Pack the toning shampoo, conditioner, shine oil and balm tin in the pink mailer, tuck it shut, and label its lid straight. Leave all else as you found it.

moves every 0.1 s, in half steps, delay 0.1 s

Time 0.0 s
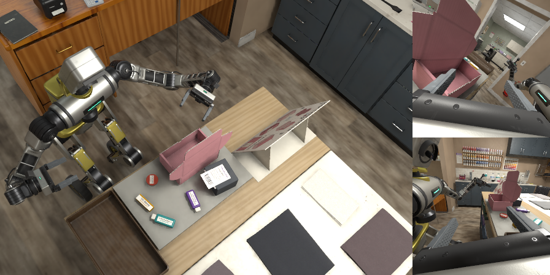C560 R396836405581507558558472423110e325890408 L515837478457507410414466538110e489878554

hold
R500496500 L500496500
R500488500e500488500 L500488500e500488500
R500478500e500476502 L500478500e500476500
R500468500e500466502 L500468500e498466500
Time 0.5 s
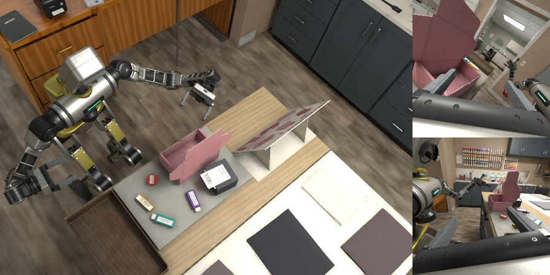C560 R396833405581507558558472423110e325887407 L515835478457507410414466538110e489876554

R500458500e500460498 L500458500e500460500
R500448500e501452492 L500448500e504454500
R500450500e501454494 L500450500e504454500
R500456500e500458498 L500456500e500458500
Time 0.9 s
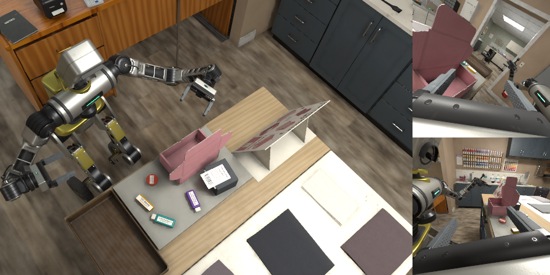C560 R396823405581507559558472424110e325877406 L515824478457507410414466538110e489866554

R500460500e500460500 L500460500e500460500
R500462500e500462502 L500462500e498462500
R500462500e500460502 L500462500e498460500
R500460500e500458502 L500460500e500460500
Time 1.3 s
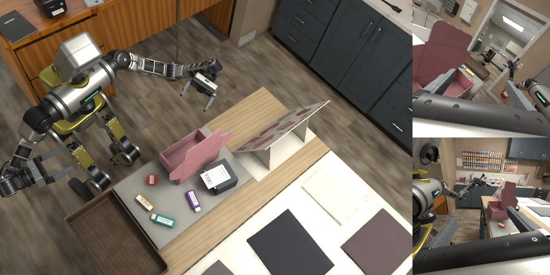C560 R396814405581507558558472423110e325869406 L515815477457507410414466538110e489857554

R500458500e500458500 L500458500e500458500
R500458500e500458500 L500458500e500458500
R500458500e500458500 L500458500e500458500
R500458500e500458500 L500458500e500458500
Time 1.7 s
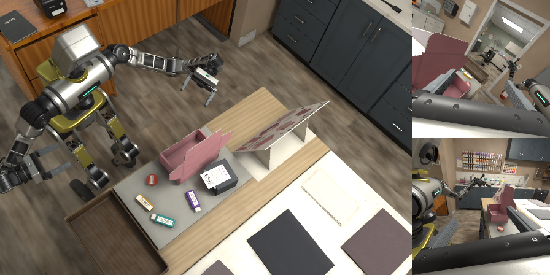C560 R396805405581507559558472423110e325859406 L515806477457507410414466538110e489848554

R500460500e500460502 L500460500e500460500
R500460500e500460502 L500460500e500460500
R500460500e500460502 L500460500e500460500
R500458500e500458500 L500458500e500458500
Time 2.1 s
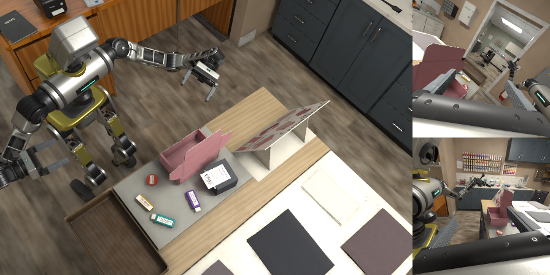C560 R396797405581507558558472423110e325852406 L515798477457507410414466538110e489841554

R500462500e500460502 L500462500e498460502
R500470500e501466508 L500470500e496466502
R500482500e501478508 L500482500e496478502
hold
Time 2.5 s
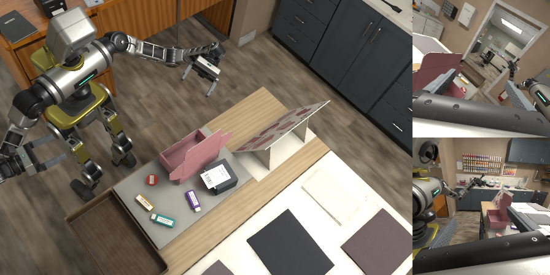C560 R396790405581507558558472423110e325844407 L515791478457507410414466538110e489833554

hold
hold
hold
hold
R482502497498506504500 L488490501502496498500
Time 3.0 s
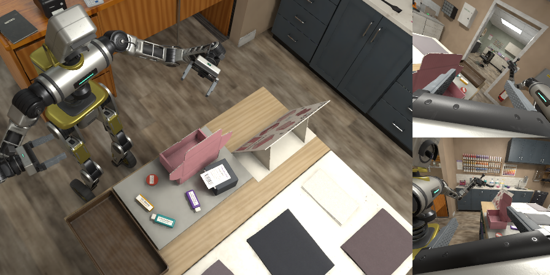C560 R396789405581507558558472423110e325843408 L515791477457507410414466538110e489832554

R463506491497512508500 L474480502506492497500
R443508485497520512500 L451464506513488493500
R441506481497528518500 L433450506519484490500
R467500483498530522500 L422446501521480488500
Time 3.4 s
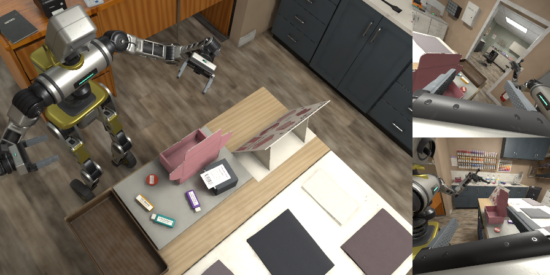C560 R388791403585512551552473419110e322843411 L509786478463513408411466532110e488830558

R497492488500528524500 L422450493521478488500
R515486491502528524500 L426460478521478490500
R519484492502530524500 L427472464523478492500e528424506
R519484490502530522500 L430486448523478492500e539432465
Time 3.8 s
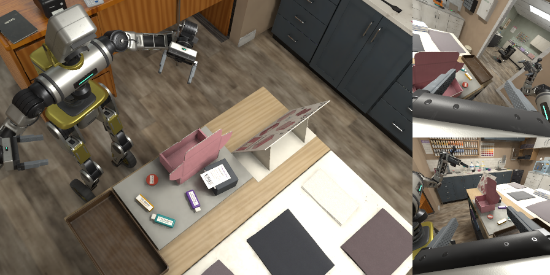C560 R386789400591530528535482408110e314835409 L490775475482533408404472508110e492813567

R519484490502528522500 L437496435523480494500e549442420
R519484490504528524500 L446504431522480496500e547442396
R517484491504528524500 L455510438524478496492
R515484493502528522500 L471514459525476494500
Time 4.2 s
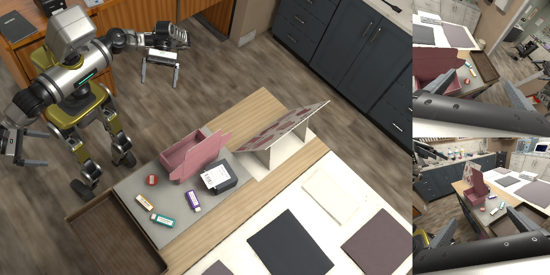C560 R390785398588546509516489402110e310822402 L477775462499550413403477488110e502800548

R515484491502530522500 L491516483525476494488
R521486492502530524500 L515520511526476496500
R527488494504528524489 L533522535526476498487
R538494497506528523500 L549526556526474498500
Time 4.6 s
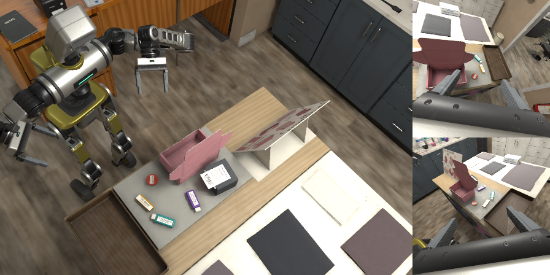C560 R394782396578562492496492400110e310805394 L477779460516566426407485467078e503791542

R554502497506528521478 L560528569528474498487e488472569
R572508498508528519500 L564526572528476498500e481462581
R584514499511528517484 L560524569524478498495e481478565
R592518500511526515500 L544518552518482498500e486488545
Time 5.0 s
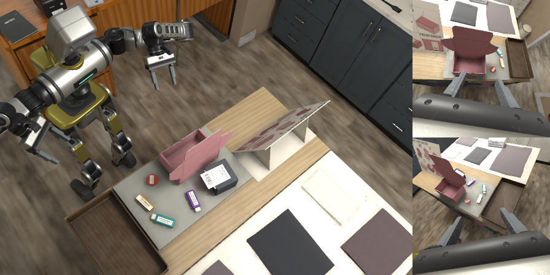C560 R405783395566573482478495403082e314787389 L488784473528577443414494449065e501786553

R592518500511524515493 L527512532512488499500e490488529
R570514500509518511500 L513504515e493490515
R544510502506512504500
R518504500504506500500
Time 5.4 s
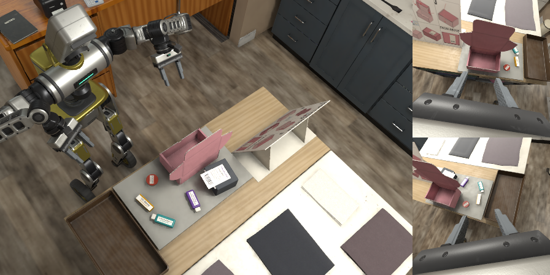C560 R423786395553581477462499408059e329766385 L495787481533582453419500441060e499784561

hold
R500500500500500500500 L500500500
hold
hold
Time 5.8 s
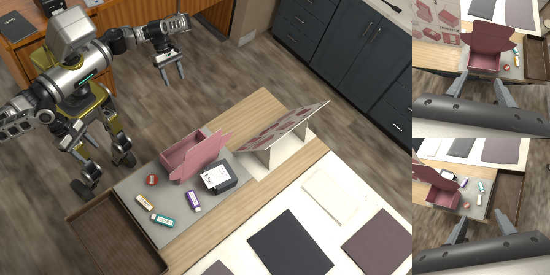C560 R426787395552582477459500409059e332763385 L495787481534582453419500441060e499784561

hold
hold
R498498496
R495496494
R491496491500502498500
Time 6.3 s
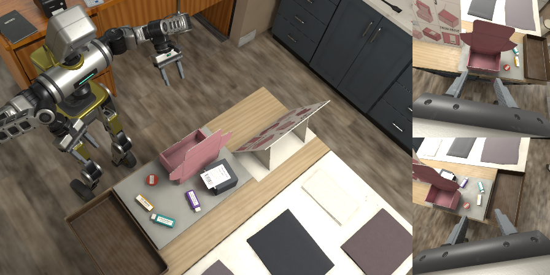C560 R425787395552582477459500409059e331764385 L495787481533582453419500441060e499784561

R489496489500504498500
R487494487500504498500e483502507
R485492485500504498500e479498510
R483492483500504496500e477504510
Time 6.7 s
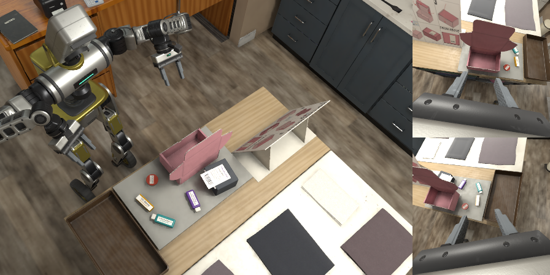C560 R423786392553581475457501410059e329765386 L495787481533582453419500441060e499784561

R482492480500504496500e475508510
R480490480500506496500e475510510
R479490482500506496500e475512508
R477492482502504494500e473516510
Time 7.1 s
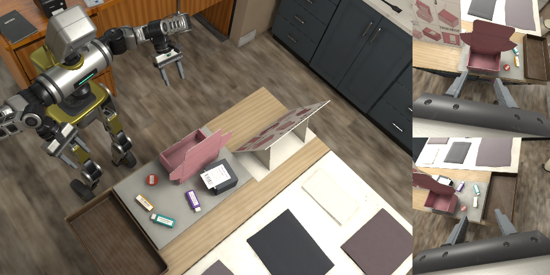C560 R419784388555579474454503411059e324766388 L495787481533582453419500441060e499784561

R477492482502502494500e473518510
R477492482505502492500e475524508
R481494484505502492500e477526506
R483496487505500490500e479530506
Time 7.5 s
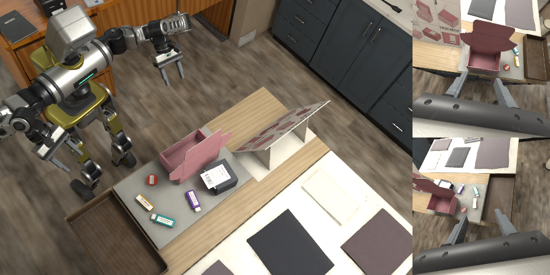C560 R413782384559577475452508412059e317772390 L495787481533582453419500441060e498784561

R485496491507498491500e482532504
R489496493507496491500e486534501
R492498495507494491500e490534499
R498498500507492489500e498536496
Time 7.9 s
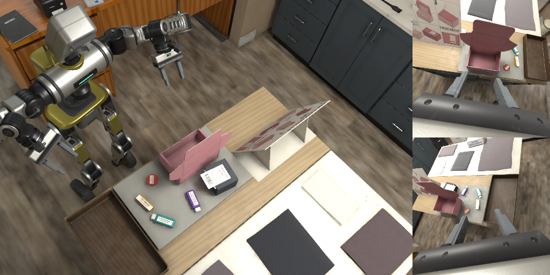C560 R411781382565574480455515412059e314778390 L495787481533582453419500441060e499784561

R502496504505490488500
R507496509505486488500
R511496511505484490500
R515496515503484490500e506516495
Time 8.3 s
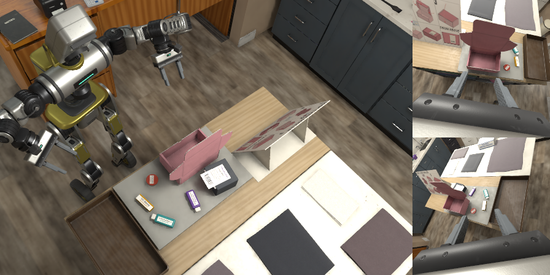C560 R412780384573568491467523409059e315787389 L495787481533582453419500441060e499784561

R519496518503486492500e500502500
R520500520502486494500
R520504520502488498500e467424537
R520506520502490502500
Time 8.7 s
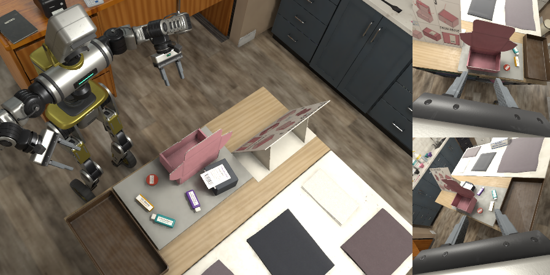C560 R416780388576565499477526406059e315787389 L495787481534582453419500441060e498784561

R517508517502496504500
R519514518501498508500e503440516
R519516514499500512500e516454503
R517516513497504514500
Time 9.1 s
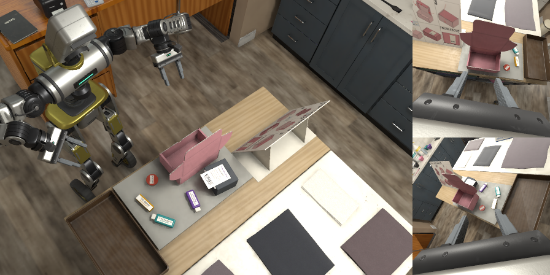C560 R421783392572569502478525406059e313768395 L495787481534582453419500441060e499784561

R515516513495506514500e522458502
R513512511493506513500
R511512507493508513500
R509508507491508511500
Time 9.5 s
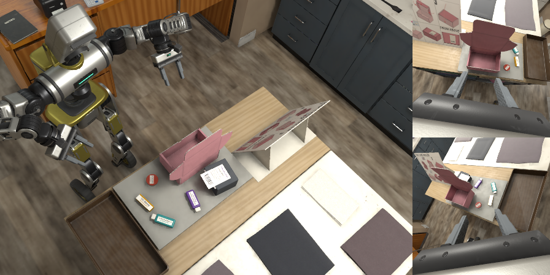C560 R424786394564577495471518406059e317757397 L495787481534582453419500441060e499784561

R507506507491508509500e518456520
R506504504491508509500e519462516
R506502502491506509500e519468512
R504502500491506507500e517474511
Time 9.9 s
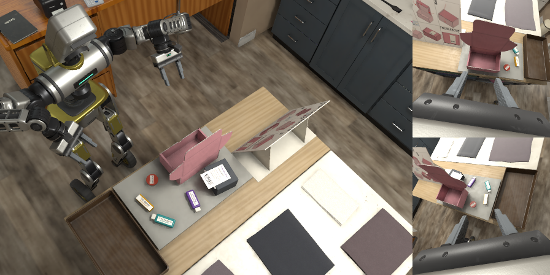C560 R425787395557581486465509407059e322748400 L495787481534582453419500441060e499784561

R502500500492506505500e513478513
R500500500492506505500e511482511
R500500500494506503500e511504487
R502500498496504504500
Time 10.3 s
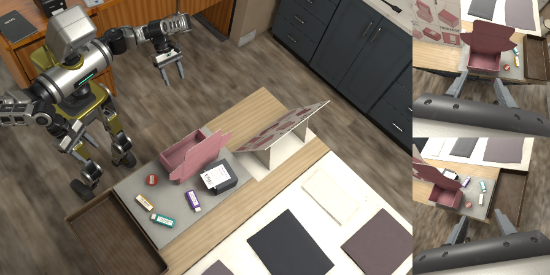C560 R425787395553582478460502408059e324745401 L495787481533582453419500441060e499784561

R500500498498502502500
hold
R500500500
hold
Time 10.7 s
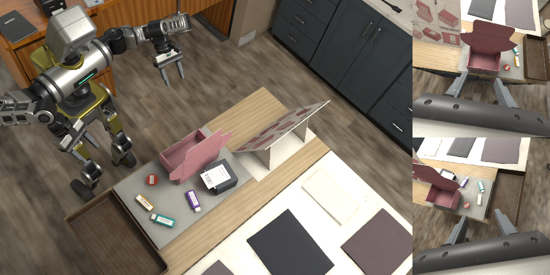C560 R425787395553582477459500409059e325745401 L495787481533582453419500441060e499784561

hold
hold
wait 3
B500500501
B500500507
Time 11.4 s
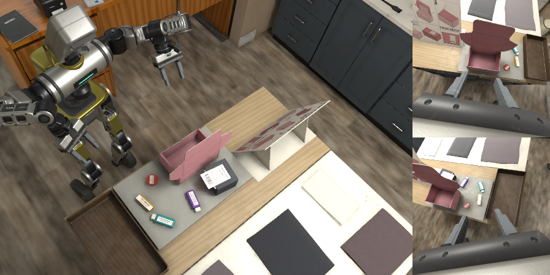C560 R426787395553582477459501409059e325745401 L495787481533582453419500441060e499784561

B500500515
B500500525
R502500502 B500500534
L500500502 B500500542
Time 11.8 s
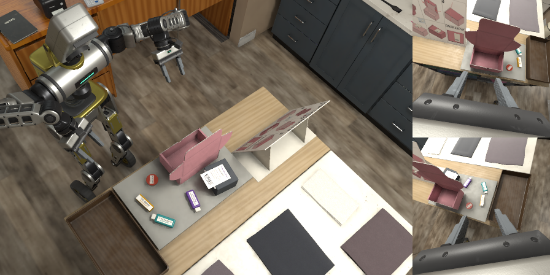C560 R433787398554582481466501406059e332745397 L496787489537582456423500436060e494784569

B500500550
B500500557
B500500563
L500500502 B500500568
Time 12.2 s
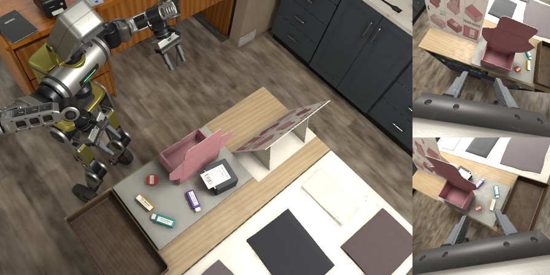C560 R450787408556582490482501402059e351745389 L496787508544582463435500424060e480784587

B500500573
R502498502 B500500576
B500500579
R500500500 B500500581
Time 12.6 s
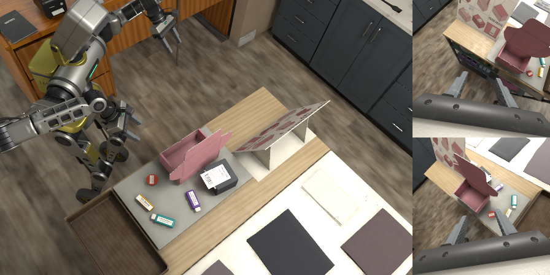C560 R469787426557582504506500400059e377744385 L491787534551582474455500411060e458784607

B500500581
B500500580
B500500578
B500500576
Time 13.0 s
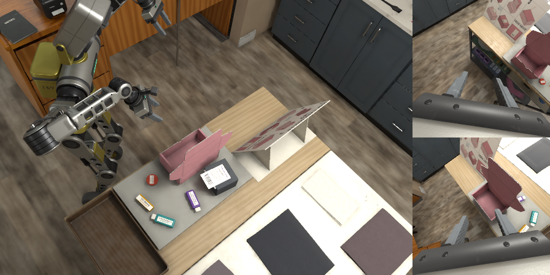C560 R483787446555582516527500404059e398744385 L481787556556582485475500403060e436784618

B500500572
B500500567
B500500561
B500500555
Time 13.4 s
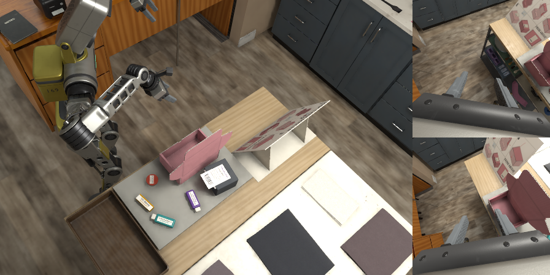C560 R493787470550582528549500413059e428744393 L465787577558582499499500400060e403784628

B500500548
L502500500 B500500541
R500500498 B500500532
B500500523
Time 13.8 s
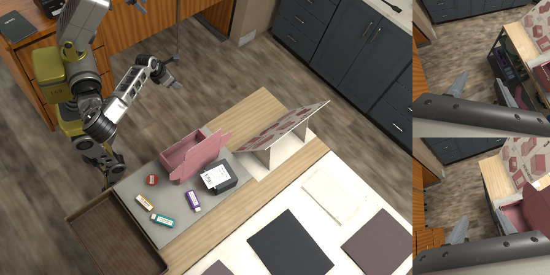C560 R496787485546582534560500420059e441745400 L455787587557582506511500401060e387784629

R500500498 L500500498 B500500514
R500500498 L502500498 B501500505
B508500500
B520500499
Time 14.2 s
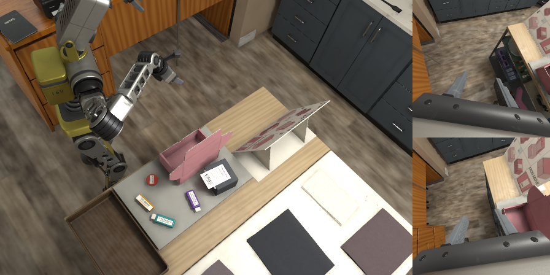C560 R497787487545582536562500421059e445745401 L454787589557582508514500401060e385784630

B534500500
B545500500
B554500500
B559500501
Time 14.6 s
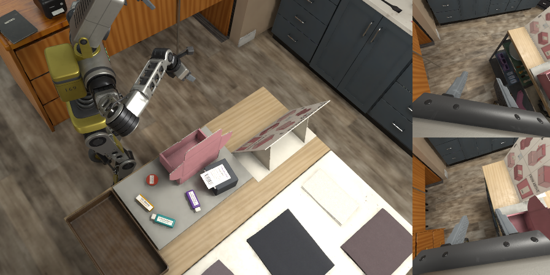C560 R514787494545582536561501421059e462745408 L471787596557582508514500401060e402784637

B562500501
B561500500
B557500500
B550500500
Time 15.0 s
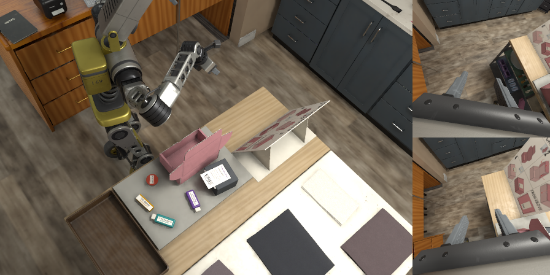C560 R539787505545582536562501421059e486745419 L496787607557582508514500401060e426784647

B540500500
B529500500
B516500500
B505500497
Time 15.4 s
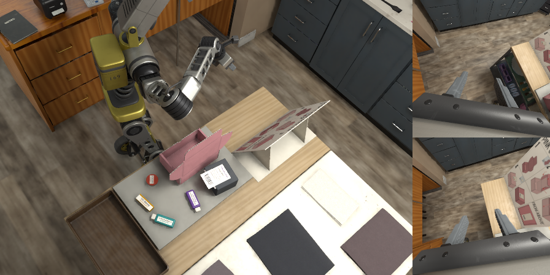C560 R552787511545582536562501421059e499745424 L509787612557582508514500401060e439784653

B499500489
L496498498 B498500476
R500500498 L500500498 B500500463
B501500451
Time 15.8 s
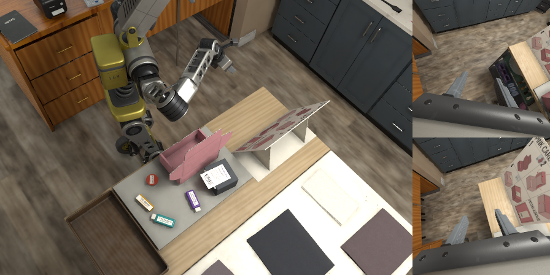C560 R550787505547582533558500418059e495745422 L512787608557582505509500400060e443784652

R500500498 L502500498 B501500442
B500500434
R498500498 L500500498 B500500429
B500500426
